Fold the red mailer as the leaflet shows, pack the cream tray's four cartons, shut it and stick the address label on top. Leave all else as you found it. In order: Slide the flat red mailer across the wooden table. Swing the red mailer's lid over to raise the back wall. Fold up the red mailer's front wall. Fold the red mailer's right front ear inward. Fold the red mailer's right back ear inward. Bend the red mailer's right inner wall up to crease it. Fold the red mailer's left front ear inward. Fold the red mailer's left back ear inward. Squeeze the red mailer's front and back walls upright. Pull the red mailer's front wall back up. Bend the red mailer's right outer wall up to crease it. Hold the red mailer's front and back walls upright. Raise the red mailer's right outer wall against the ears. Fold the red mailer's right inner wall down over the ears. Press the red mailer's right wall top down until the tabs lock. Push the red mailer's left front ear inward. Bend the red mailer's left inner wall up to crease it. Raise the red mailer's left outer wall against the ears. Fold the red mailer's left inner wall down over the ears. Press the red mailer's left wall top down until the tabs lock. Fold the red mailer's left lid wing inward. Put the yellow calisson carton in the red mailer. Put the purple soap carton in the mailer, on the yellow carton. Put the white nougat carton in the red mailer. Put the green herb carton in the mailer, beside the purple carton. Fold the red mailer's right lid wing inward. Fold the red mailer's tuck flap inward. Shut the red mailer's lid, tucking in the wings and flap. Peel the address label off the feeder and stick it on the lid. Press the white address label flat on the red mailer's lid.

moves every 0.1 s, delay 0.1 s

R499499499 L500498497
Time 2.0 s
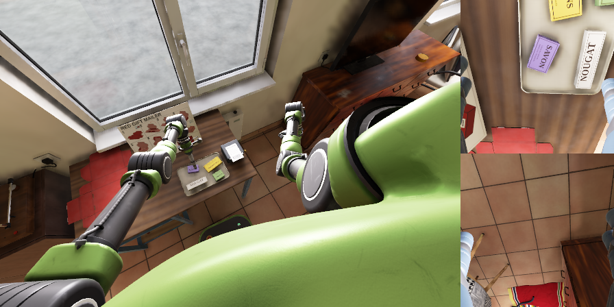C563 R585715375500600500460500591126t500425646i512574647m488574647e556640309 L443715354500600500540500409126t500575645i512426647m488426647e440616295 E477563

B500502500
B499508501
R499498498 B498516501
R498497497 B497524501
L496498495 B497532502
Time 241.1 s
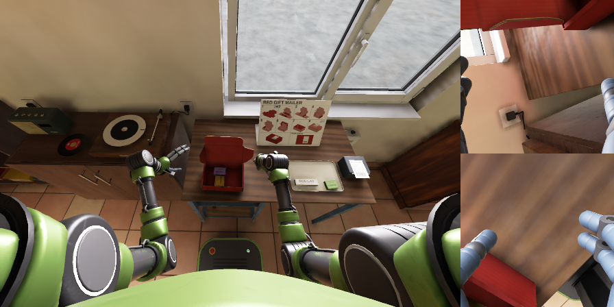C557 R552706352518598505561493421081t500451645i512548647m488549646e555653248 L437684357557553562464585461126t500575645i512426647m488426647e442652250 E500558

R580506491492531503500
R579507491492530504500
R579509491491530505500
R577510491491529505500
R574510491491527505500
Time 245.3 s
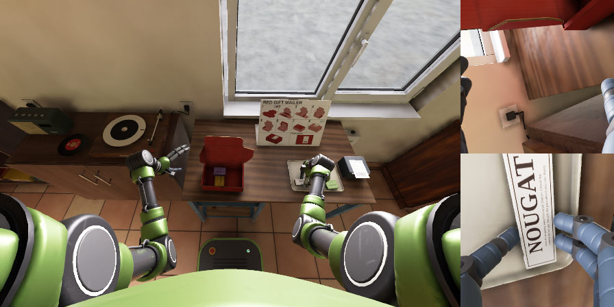C557 R605725345500597476499476403032t500475647i512524648m488524648e566649266 L437684357557553562464585461126t500575645i512426647m488426647e442652250 E500558

Rt500514493i500489495m500490495
Rt500514494i500489496
R500498499t500516495i500487496m500487497
R500490500t500515496i500486496m500487497
R499481499t500514496
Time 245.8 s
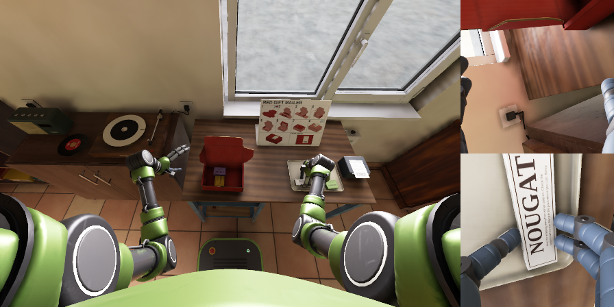C557 R605725345500597476499476403025t500480644i512522646m488522646e566649266 L437684357557553562464585461126t500575645i512426647m488426647e442652250 E500558

R491475498501497500500t500510497i500491498m500491498
R481471497502494501500i500490497m500490497
R461474495502487501500t500511496i500489496m500489496
R444479494503482502500
R430485493502477501500
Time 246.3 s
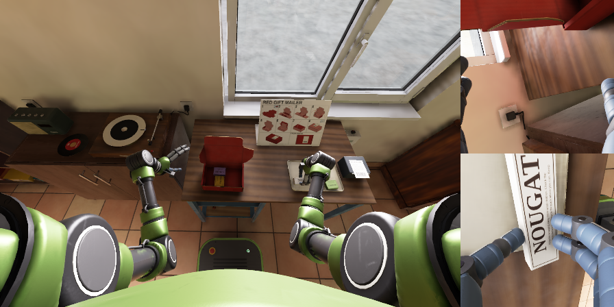C557 R595716344501598478510478403025t500480644i512522646m488522646e562651260 L437684357557553562464585461126t500575645i512426647m488426647e442652249 E500558

R423487495502474501500
R420488496501472500500
R420488497500472500500
R419487496500471499500
R419486496500470498500
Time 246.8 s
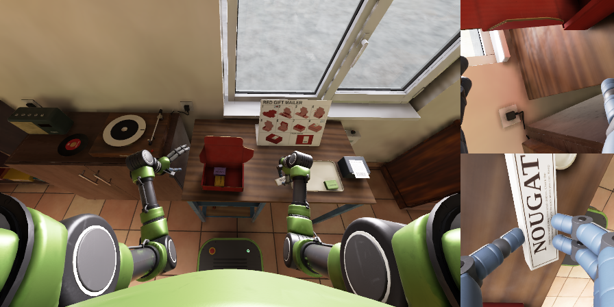C557 R562710343510598481547479414025t500480644i512522646m488522646e556652252 L437684357557553562464585461126t500575645i512426647m488426647e442652250 E500558

R419485495501468498500t500512496i500488496m500488496
R419485496501467498500
R419485496501465498500
R419486497501464498500
R419488500501462499500
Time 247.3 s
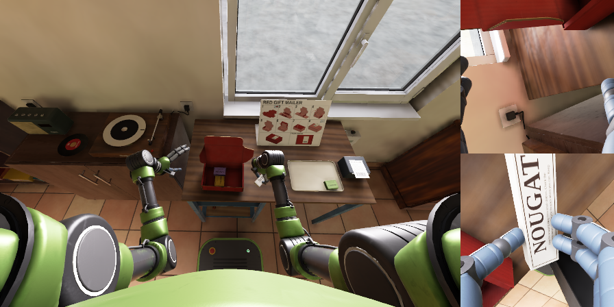C557 R535705342520597489576477439025t500480644i512522646m488522646e553652253 L437684357557553562464585461126t500575645i512426647m488426647e442652250 E500558

R420492503500461500500
R426496506498462500500
R434499509497465501500
R447501509496471501500
R461502507497478501500
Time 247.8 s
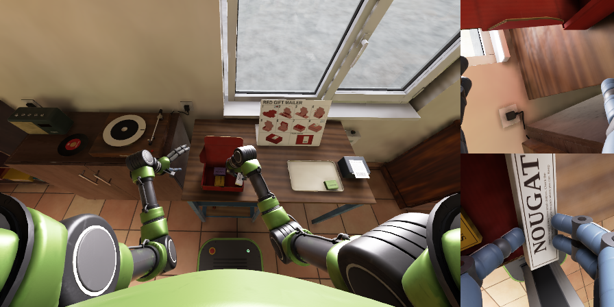C557 R507704344524597498595476483025t500480644i512522646m488522646e546650264 L437684357557553562464585461126t500575645i512426647m488426647e442652250 E500558

R476501504498486501500
hold
hold
hold
hold
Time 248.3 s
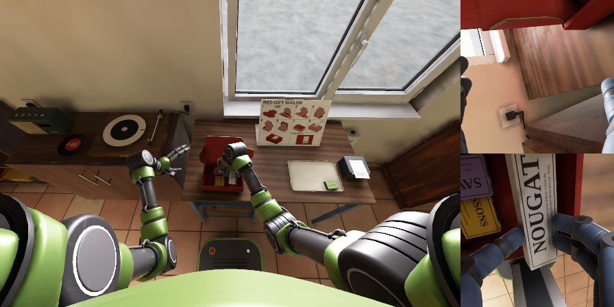C557 R501705345524597499597476495025t500480644i512522646m488522646e543649267 L437684357557553562464585461126t500575645i512426647m488426647e442652249 E500558

hold
hold
hold
R502499499
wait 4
R500507500
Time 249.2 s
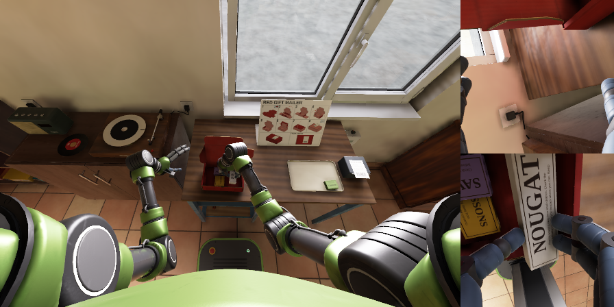C557 R501705345524597499597476495025t500480644i512522646m488522646e544649267 L437684357557553562464585461126t500575645i512426647m488426647e442652249 E500558

R500516500
R500527500
R500534499
R500537499500500500500
R501535499
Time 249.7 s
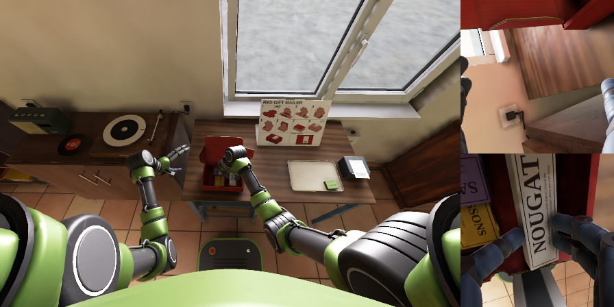C557 R501714345524597499597476495025t500480644i512522646m488522646e543649268 L437684357557553562464585461126t500575645i512426647m488426647e442652249 E500558

R501529499
R501522499
R500517499
R500513499
R500509499
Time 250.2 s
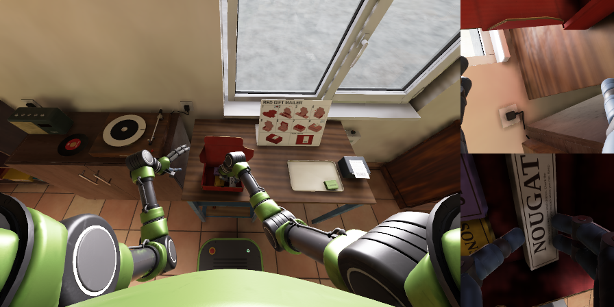C557 R501724345524597499597476495025t500480644i512522646m488522646e543648269 L437684357557553562464585461126t500575645i512426647m488426647e442652249 E500558

hold
hold
hold
R501499499
hold
hold
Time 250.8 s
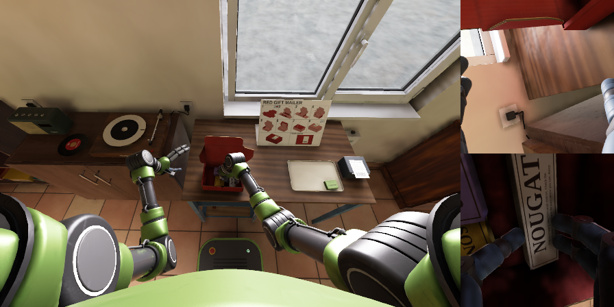C557 R501725345524597499597476495025t500480644i512522646m488522646e543648270 L437684357557553562464585461126t500575645i512426647m488426647e442652250 E500558

hold
Rt500510497i500489497m500490497
Rt500504499i500495499m500496499
Rt500499500i500501500m500501500
R500500500t500498500i500502500m500502500
Rt500497500i500504500m500504500
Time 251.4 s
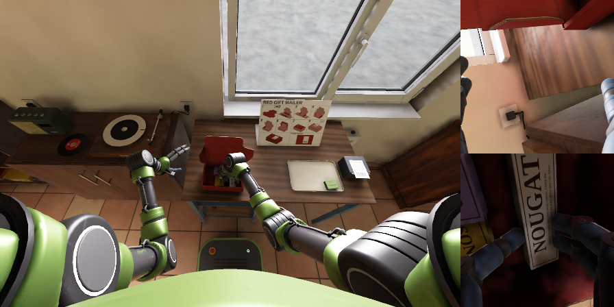C557 R501725345524597499597476495027t500479644i512523647m488523646e543648269 L437684357557553562464585461126t500575645i512426647m488426647e442652250 E500558

Rt500496500i500505500m500505500
Rt500492500i500509500m500508500
R501499499t500491501m500506500
Rt500493501i500504500
hold
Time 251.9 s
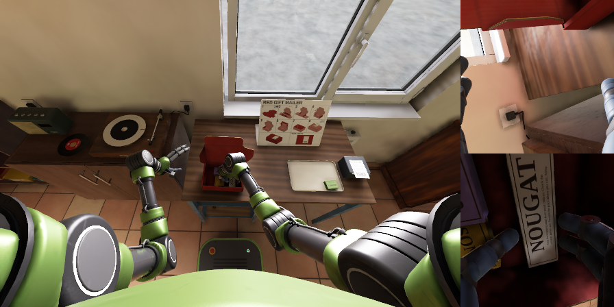C557 R501725346524597499597476495044t500470645i512531646m488531646e543648269 L437684357557553562464585461126t500575645i512426647m488426647e442652249 E500558

hold
R500495499
R501488499500500499500
R501477499
R501467499
R509460499500503500500
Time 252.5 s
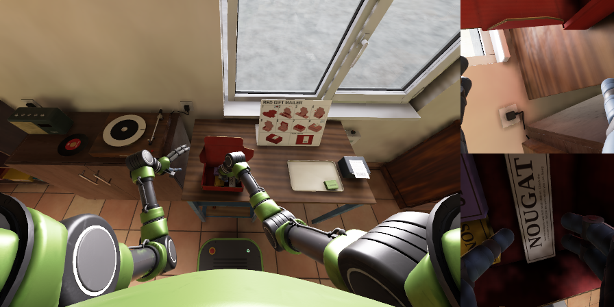C557 R501721345525597499597475495046t500468645i512531646m488531646e543649269 L437684357557553562464585461126t500575645i512426647m488426647e442652249 E500558

R520458497500507501500
R540464496500514501500
R557474494500520501500
R571483493500524501500
R577490493501526501500
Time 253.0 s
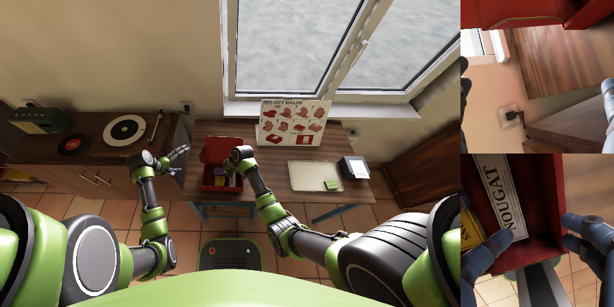C557 R513707345523597496595477481046t500468645i512531646m488531646e549651262 L437684357557553562464585461126t500575645i512426647m488426647e443652249 E500558

R580493494501526500500
R580496495501526499500
R581499496500525499500
R581501496500524498500
R581502497501523498500
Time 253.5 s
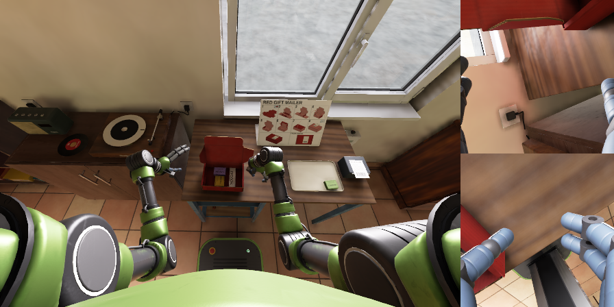C557 R544705343519598489583478449046t500468645i512531646m488531646e555652254 L437684357557553562464585461126t500575645i512426647m488426647e442652250 E500558

R580503496501522498500
R580505496502521498500
R580506496502521498500
R581506497502521498500
R581506497502521499500
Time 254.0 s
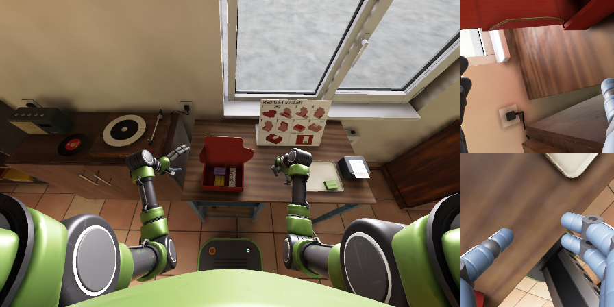C557 R574707342516598485564478427046t500468645i512531646m488531646e558652254 L437684357557553562464585461126t500575645i512426647m488426647e442652250 E500558

R581506497502520499500
R581506497503520499500
R581506497503520500500
R581506497503520500500
R581505497503519501500
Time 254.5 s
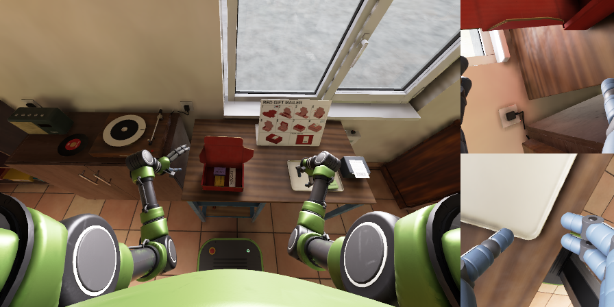C557 R609710341511598484539481410046t500468645i512531646m488531646e565651260 L437684357557553562464585461126t500575645i512426647m488426647e442652250 E500558

R581505498503519501500
R578504498503518502500
R573504498502517502500
R561503498502514502500
R548501498501511502500
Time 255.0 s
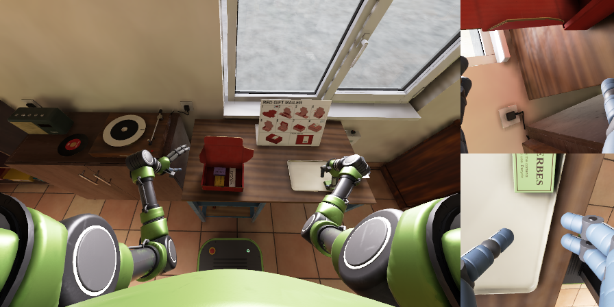C557 R635712341505599485519485403046t500468645i512531646m488531646e579646270 L437684357557553562464585461126t500575645i512426647m488426647e442652250 E500558

R530500498501507501500
R516499499
hold
R501499499
hold
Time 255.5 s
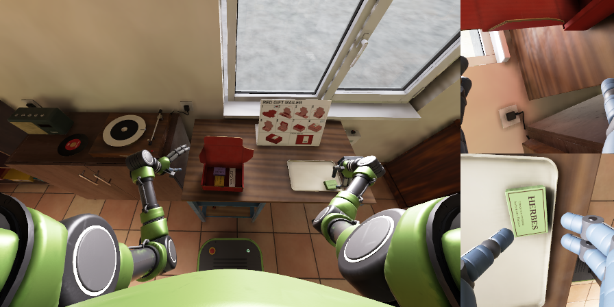C557 R645712341502599486512486402046t500468645i512531646m488531646e584643272 L437684357557553562464585461126t500575645i512426647m488426647e442652250 E500558

hold
hold
hold
R498499499
hold
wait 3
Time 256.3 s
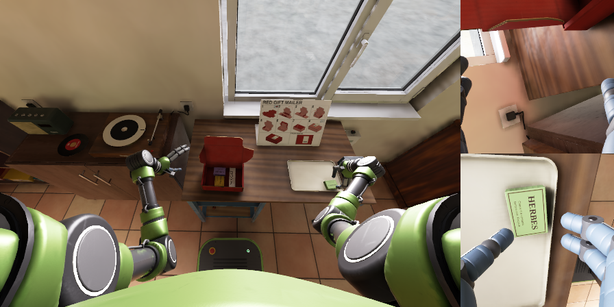C557 R645712341502599486512486402046t500468645i512531646m488531646e584644272 L437684357557553562464585461126t500575645i512426647m488426647e442652250 E500558

R500506500t500493500i500507500m500507500
R500512501t500486500i500514500m500514500
R501519502m500513500
R501522502
R501522502
R501521501
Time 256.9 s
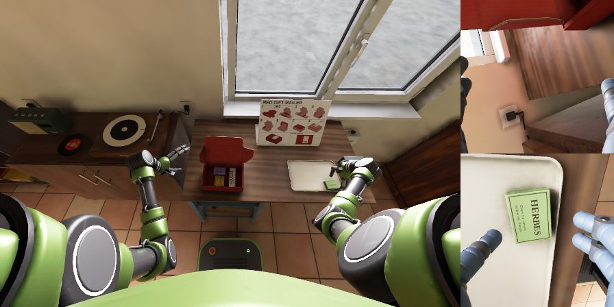C557 R646718341502599486512486402073t500454645i512544647m488544646e586642274 L437684357557553562464585461126t500575645i512426647m488426647e442652250 E500558

R500520500
R500519499
R499513499
hold
R499502499
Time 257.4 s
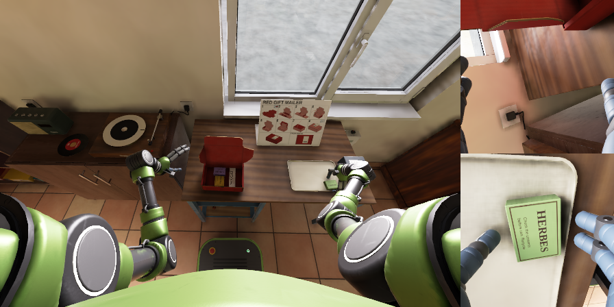C557 R646726342502599486512486402074t500454645i512545646m488545646e587641275 L437684357557553562464585461126t500575645i512426647m488426647e442652249 E500558

hold
hold
hold
Rt500509500i500491500m500491500
Rt500512500i500488500m500488500
Rt500512500i500488500m500488500
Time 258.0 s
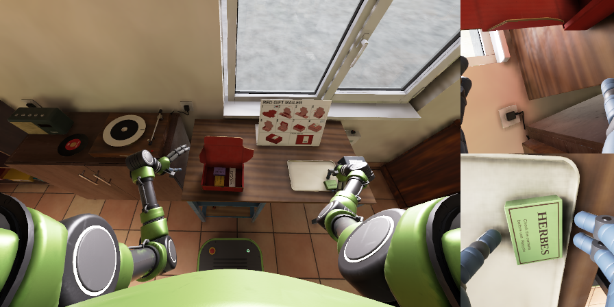C557 R646726342502599486512486402062t500460645i512539647m488539646e587641275 L437684357557553562464585461126t500575645i512426647m488426647e442652249 E500558

Rt500512500i500488500m500488500
Rt500512500i500488500m500488500
Rt500502500i500499500m500499500
Rt500505499i500497499m500497499
Rt500511497i500493498m500493498
Rt500515495i500489497m500489497
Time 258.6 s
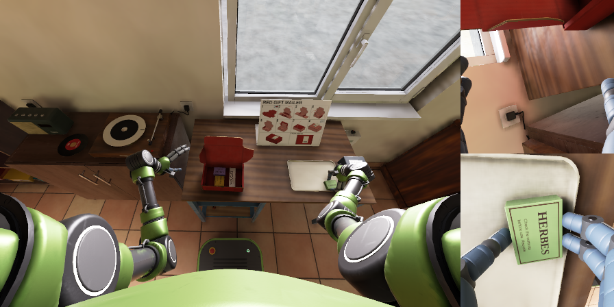C557 R646726342502599486512486402046t500468646i512532647m488532647e587641275 L437684357557553562464585461126t500575645i512426647m488426647e442652250 E500558

Rt500514496
Rt500515496i500487497m500487497
hold
R500494499
R500485499500500501500
R496477499501499501500
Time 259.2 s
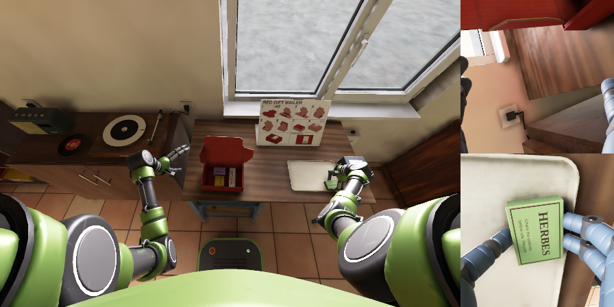C557 R646725342502599486512486402044t500469645i512531646m488531646e587641275 L437684357557553562464585461126t500575645i512426647m488426647e442652249 E500558

R488471499501498501500
R472473498501495501500
R454479498501491501500
R438485498501488501500
R428489498501486501500
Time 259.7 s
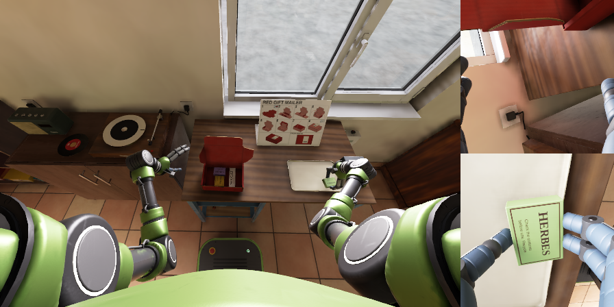C557 R634716342502599488519488403044t500469645i512531646m488531646e578646269 L437684357557553562464585461126t500575645i512426647m488426647e442652250 E500558

R423490498501485501500
R422490499501484501500
R421490499501483500500
R421490500501483500500
R421490500500482500500
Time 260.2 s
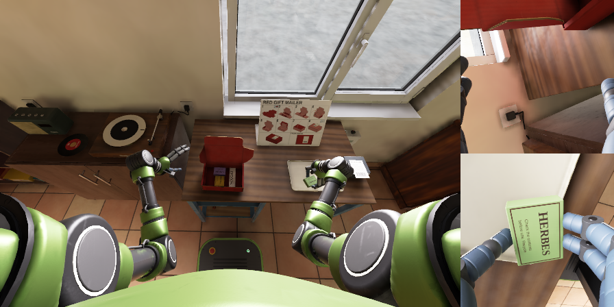C557 R605712342504599489540489409044t500469645i512531646m488531646e564651258 L437684357557553562464585461126t500575645i512426647m488426647e442652250 E500558

R421490500500482499500
R421491500500481499500
R421491500500481499500
R421491501500481499500
R421491502500481499500
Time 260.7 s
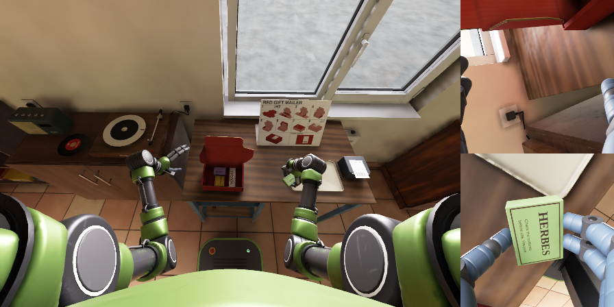C557 R574709342509599491561487422044t500469645i512531646m488531646e557652250 L437684357557553562464585461126t500575645i512426647m488426647e442652250 E500558

R421491502501480499500
R421492502501480499500
R421492501501480500500
R421493500500480500500
R421493500500479500500
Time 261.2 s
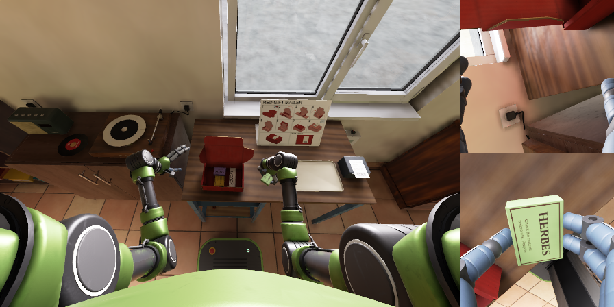C557 R544706343514599495579486440044t500469645i512531646m488531646e555653249 L437684357557553562464585461126t500575645i512426647m488426647e442652250 E500558

R420494501499479500500
R420495501499479501500
R420496500499479501500
R421497501499479502500
R421498501499479502500
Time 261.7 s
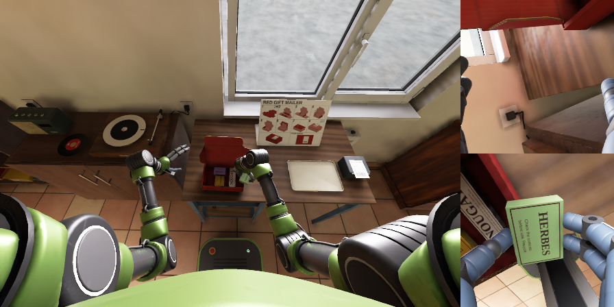C557 R513704343515599498593485465044t500469645i512531646m488531646e551652257 L437684357557553562464585461126t500575645i512426647m488426647e442652250 E500558

R423499501499479502500
R427500501498480502500
R436500501498482502500
R449500501499486502500
R465500501499490501500
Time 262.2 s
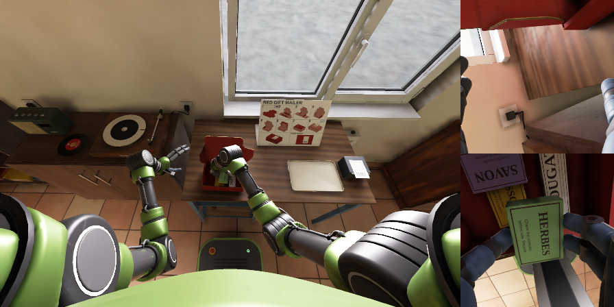C557 R485704343514599499599486492044t500469645i512531646m488531646e541648268 L437684357557553562464585461126t500575645i512426647m488426647e443652249 E500558

R481499500
hold
R498499499
hold
hold
hold
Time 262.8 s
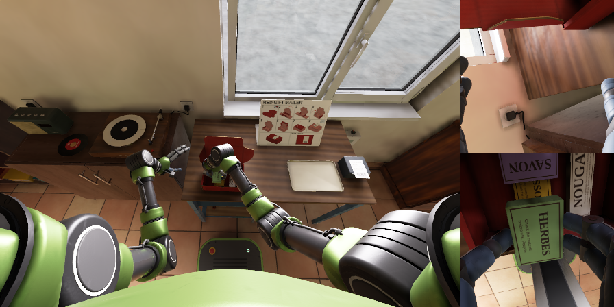C557 R481704343514599499599486495044t500469645i512531646m488531646e538647270 L437684357557553562464585461126t500575645i512426647m488426647e443652249 E500558

hold
R502499500
hold
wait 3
R503508500
R505518500
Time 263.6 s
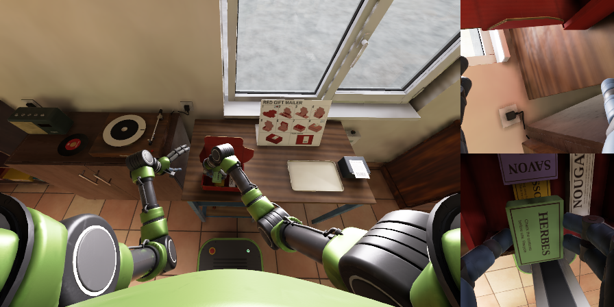C557 R482705344514599499599486495044t500469645i512531646m488531646e538647270 L437684357557553562464585461126t500575645i512426647m488426647e442652249 E500558

R505530500
R504537500
R502534500501501500500
R501528499
R501522499
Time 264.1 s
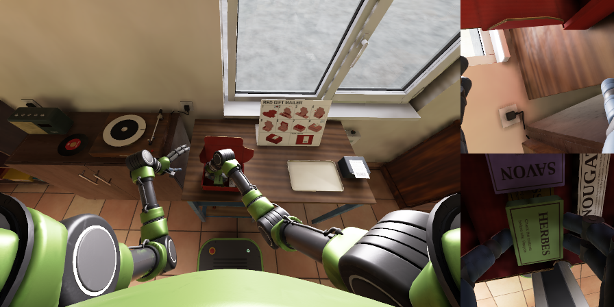C557 R483718344514599499599486494044t500469645i512531646m488531646e538647271 L437684357557553562464585461126t500575645i512426647m488426647e442652249 E500558

R501517498
R501511499
hold
R500502499
hold
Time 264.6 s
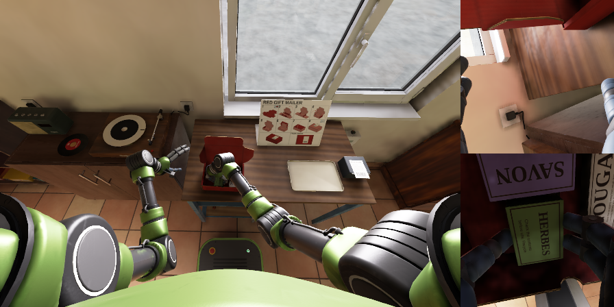C557 R483722344514599500599486494044t500469645i512531646m488531646e538647272 L437684357557553562464585461126t500575645i512426647m488426647e442652249 E500558

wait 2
R501499499t500511498i500490498m500490498
Rt500504500i500497500m500497500
Rt500499500i500501500m500501500
Rt500498500i500502500m500502500
Rt500497500i500503500m500503500
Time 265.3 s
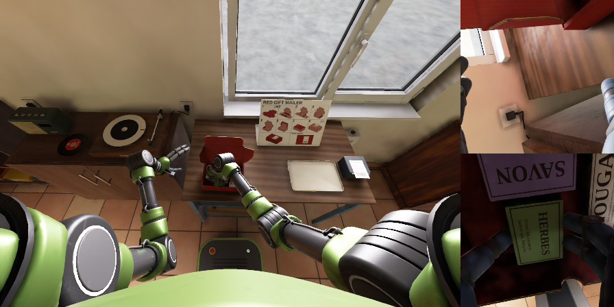C557 R483722344514599500599486494048t500467645i512533647m488533647e538647271 L437684357557553562464585461126t500575645i512426647m488426647e442652249 E500558

Rt500496500i500504500m500504500
Rt500494500i500505500m500505500
hold
hold
hold
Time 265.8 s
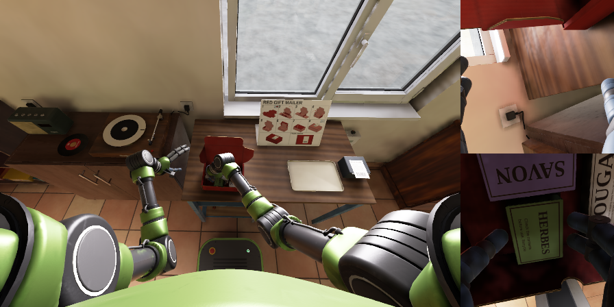C557 R483722344514599500599486494060t500461645i512538647m488538646e538647271 L437684357557553562464585461126t500575645i512426647m488426647e442652249 E500558

R501498499
R501493499500499501500
R500486499
R500477499
R500471499499500500500
R501468499
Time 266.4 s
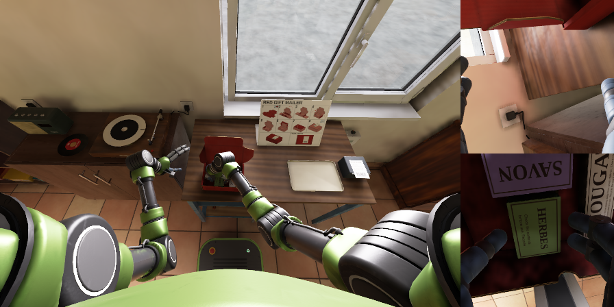C557 R482717344513599500599487495060t500461645i512538647m488538646e538647271 L437684357557553562464585461126t500575645i512426647m488426647e442652249 E500558

R501470500
R501478500500500500500
hold
hold
hold
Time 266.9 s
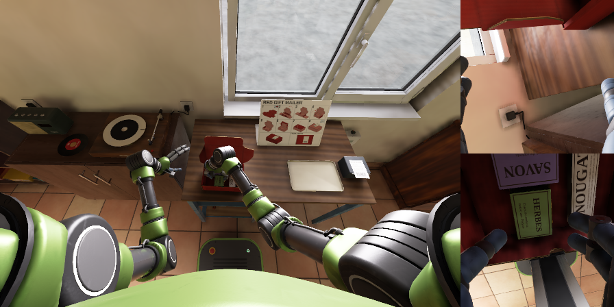C557 R483708344513599499599487495060t500461645i512538647m488538646e539647270 L437684357557553562464585461126t500575645i512426647m488426647e442652249 E500558

hold
hold
R501494499e500495501 L501495499e500495501
R501487499e500487501 L501487499e500488501
R501477499e500479501 L501477499e500479501
R501469499e500473501 L501468499e499474502
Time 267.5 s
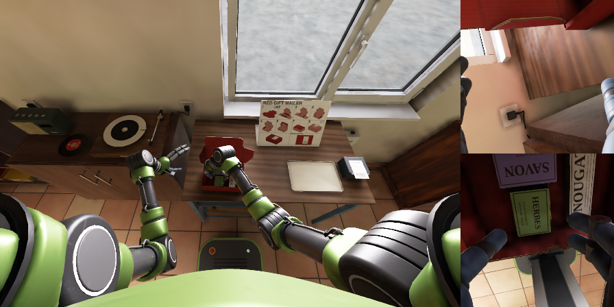C557 R483708344513599499599487495060t500461645i512538647m488538646e539648270 L437684357557553562464585461126t500575645i512426647m488426647e442653249 E500558

R501466499e500471501 L501465499e499471502
R501466499e500470501 L501466499e499471502
R501468499e499470501 L501468499e499471501
R500470499e499470501 L501470499e500471501
R500472499e499470501 L500472499e500471501
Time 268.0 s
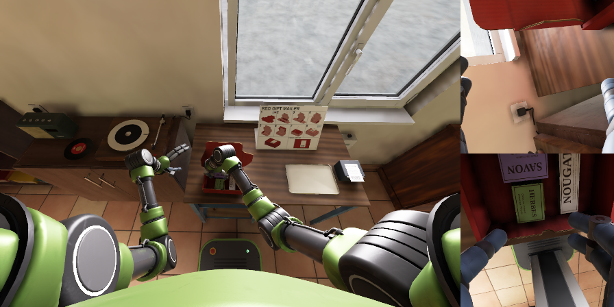C557 R483707344513599499599487495060t500461645i512538647m488538646e539647270 L437682357557553562464585461126t500575645i512426647m488426647e442652250 E500558

R500477499e499470501 L500477499e500471500
R501485499e500478501 L500485499e500479500
R501492499 L501492499
hold
hold
